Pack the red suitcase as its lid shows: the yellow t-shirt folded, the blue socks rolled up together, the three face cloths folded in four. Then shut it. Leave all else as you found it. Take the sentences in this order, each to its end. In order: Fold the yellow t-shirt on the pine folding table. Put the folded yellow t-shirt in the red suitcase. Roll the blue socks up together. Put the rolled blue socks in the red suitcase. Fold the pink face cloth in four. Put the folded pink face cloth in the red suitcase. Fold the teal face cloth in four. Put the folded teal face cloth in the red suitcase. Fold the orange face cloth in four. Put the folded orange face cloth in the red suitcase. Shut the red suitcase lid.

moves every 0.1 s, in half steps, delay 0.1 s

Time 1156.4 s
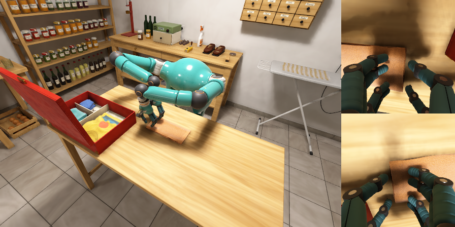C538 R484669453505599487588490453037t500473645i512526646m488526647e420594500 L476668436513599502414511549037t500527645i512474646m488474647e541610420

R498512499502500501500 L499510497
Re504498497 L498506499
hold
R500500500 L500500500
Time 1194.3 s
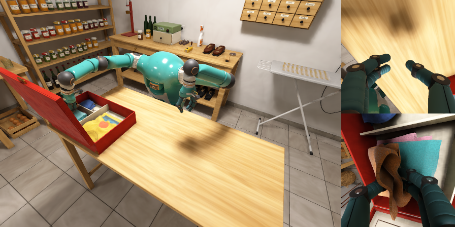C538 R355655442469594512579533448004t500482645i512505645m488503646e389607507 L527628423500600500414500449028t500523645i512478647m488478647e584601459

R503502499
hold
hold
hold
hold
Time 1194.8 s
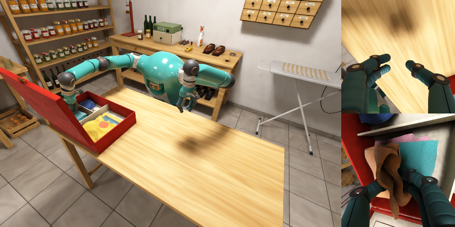C538 R356655441469594512579533448004t500482645i512505645m488503646e390607507 L527628423500600500414500449028t500523645i512478647m488478647e584601459

R500500500499500497500
R500500500497498496500
R500498500496498494500
R500498500495498491500
R501500498495500491500
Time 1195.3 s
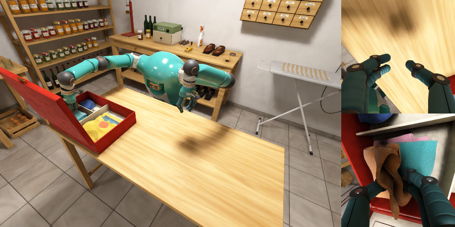C538 R356655441472596510580529448004t500483645i512505645m488503646e388607508 L527628423500600500414500449028t500523645i512478647m488478647e584601459

R501500498494500493500
R500500500494498493500
R500498500495498491500
R502500501495498491500
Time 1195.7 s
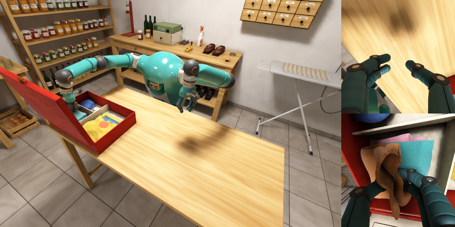C538 R356655441478597506582522448004t500483645i512505646m488503646e386607510 L527628423500600500414500449028t500523645i512478647m488478647e584601459

R503500499495498491500
R500500500495498491500
R502498501495498491500
R502498501494500493500
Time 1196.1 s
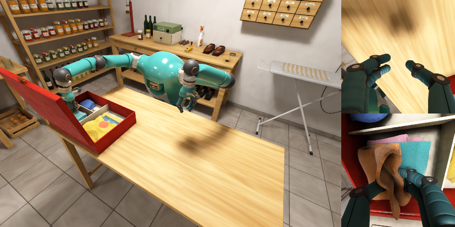C538 R357655441484599503584515448004t500483645i512505646m488503646e384607511 L527628423500600500414500449028t500523645i512478647m488478647e584601459

R501498498494500493500
R501500498495498491500
R501500498495498491500
R500500500495498491500
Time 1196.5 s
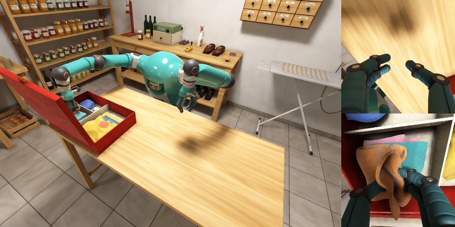C538 R357655441489599499585508448004t500483645i512505646m488503646e382607513 L527628423500600500414500449028t500523645i512478647m488478647e584601459

R502500501495498491500
R502500501495498491500
R500500500494498493500
R500498500494500493500
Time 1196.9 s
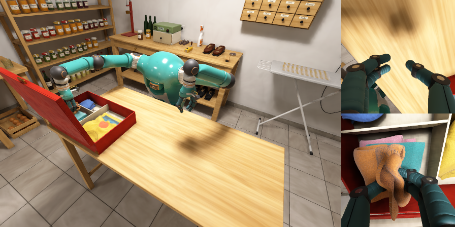C538 R357655440496600495586501449004t500483645i512505646m488503646e380607515 L527628423500600500414500449028t500523645i512478647m488478647e584601459

R503498499493500490500
R503500499493498490500
R500500500495498491500
R500500500495498491500
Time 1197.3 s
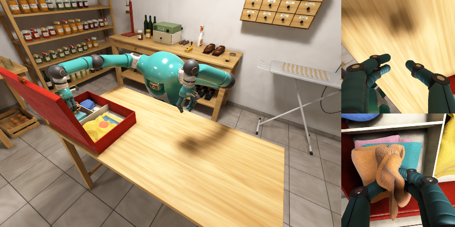C538 R358655440502600491586494450004t500483645i512505646m488503646e377608517 L527628423500600500414500449028t500523645i512478647m488478647e584601459

R501500498495498491500
R500500500496500494500
R502500501497500496500
hold
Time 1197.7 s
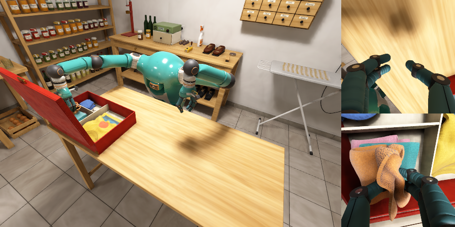C538 R358655440508599488586487451004t500484645i512505646m488503646e376609518 L527628423500600500414500449028t500523645i512478647m488478647e584601459

hold
hold
R504500497t500515494i500491495m500490495
R507498494t500501498i500506499m500507499
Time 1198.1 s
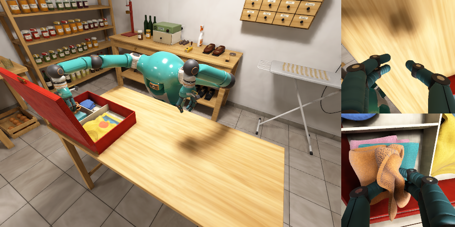C538 R358655440508599487586486451004t500484645i512505646m488504646e375609518 L527628423500600500414500449028t500523645i512478647m488478647e584601459

R509498495501500498500t500485501i500522501m500521501
R509500495t500479501i500528501m500526501
R509500495t500480501i500525500m500527500
R507498494t500490500i500513499m500516499
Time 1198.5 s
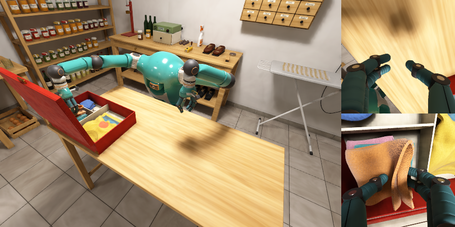C538 R360655439509599487586486451047t500465646i512531647m488529647e377609517 L527628423500600500414500449028t500523645i512478647m488478647e584601459

R507498494t500497500i500505500
R509500495i500501500m500502500e504492500
R509500495t500501500
R508498497501500503500
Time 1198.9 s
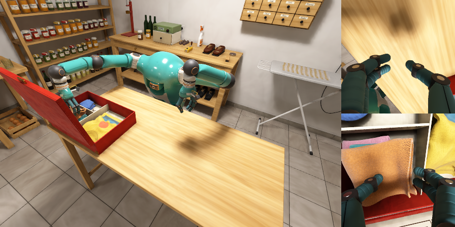C538 R362654438509599487586486451057t500462646i512536647m488536646e377608516 L527628423500600500414501449028t500523645i512478647m488478647e584601459

R509498495
R509498495
R507498494
R509498495502500501500
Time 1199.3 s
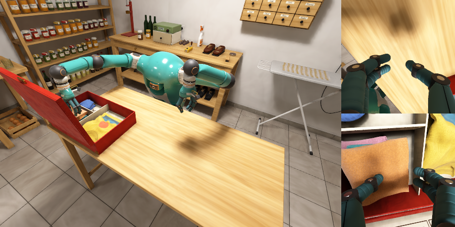C538 R364654437508599488586487451056t500463646i512536646m488536647e379607515 L527628423500600500414500449028t500523645i512478647m488478647e584602459

R509498495501500503500
R509498495501500503500
R506498496
R506498496502500501500
